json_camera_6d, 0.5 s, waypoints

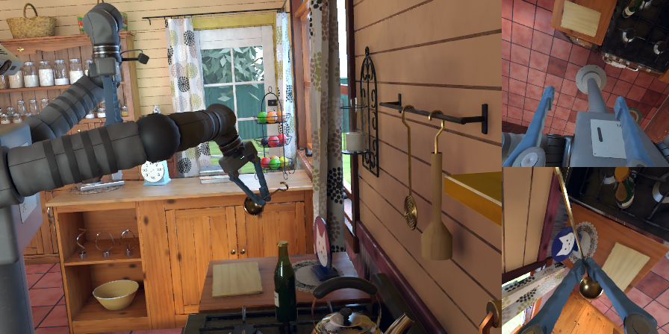R 33 89 1417, 48 83 29, -70 56 -44, 2. L -357 -119 1340, 7 98 17, 16 16 -97, 124. Camera 1382, -7 -98 -18
{"right": {"position": [0.033, 0.089, 1.417], "rotation": [0.529, -0.011, -0.849, -0.699, 0.562, -0.443], "gripper": 0.002}, "left": {"position": [-0.357, -0.119, 1.340], "rotation": [0.984, -0.093, 0.150, 0.164, 0.161, -0.973], "gripper": 0.124}}

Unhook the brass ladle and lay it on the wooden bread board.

{"right": {"position": [-0.045, 0.245, 1.554], "rotation": [0.260, 0.489, -0.833, -0.917, 0.395, -0.054], "gripper": 0.000}, "left": {"position": [-0.356, -0.119, 1.340], "rotation": [0.984, -0.093, 0.150, 0.164, 0.161, -0.973], "gripper": 0.124}}
